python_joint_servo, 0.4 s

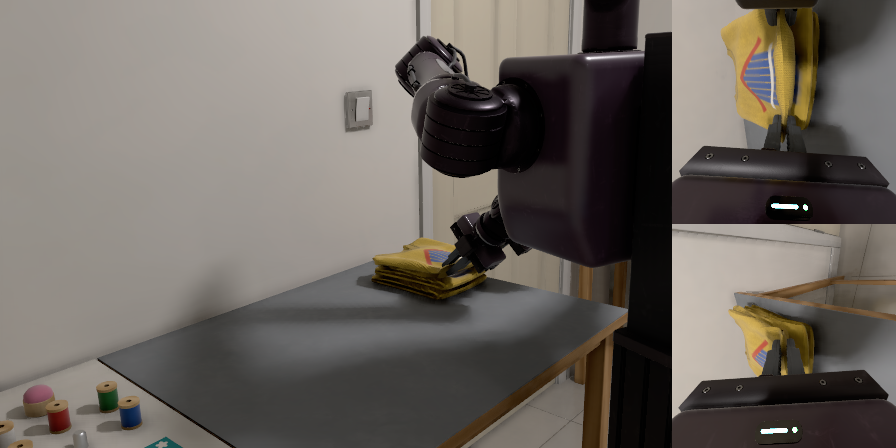R joints 93 60 -125 123 -12 -30 13, 506 -127 70, 63 37 -68, -64 -25 -73, 8. L joints 108 -19 -128 103 -80 -24 140, 457 -9 71, 70 21 -69, -67 -16 -73, 8. Torso joints 681. Base. Camera -640 711 494, 89 -38 -24, -40 -92 -5
right.servo_j([1.631, 1.053, -2.183, 2.139, -0.217, -0.527, 0.231])
right.gripper.move(0.008)
left.servo_j([1.886, -0.337, -2.228, 1.804, -1.388, -0.423, 2.438])
left.gripper.move(0.008)
torso.move(0.681)
base.move(0.000, 0.000, 0.000)

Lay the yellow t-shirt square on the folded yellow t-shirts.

right.servo_j([1.624, 1.050, -2.185, 2.135, -0.210, -0.528, 0.227])
right.gripper.move(0.026)
left.servo_j([1.878, -0.342, -2.233, 1.799, -1.387, -0.426, 2.439])
left.gripper.move(0.028)
